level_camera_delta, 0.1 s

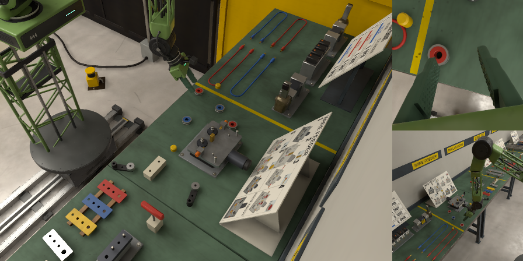R 2 965 1036, 50 86 -11, -15 -4 -99, 52. Base. Camera 1040, 1 77 63, 100 -1 0

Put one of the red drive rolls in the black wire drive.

R504514530503509500500 B500500500
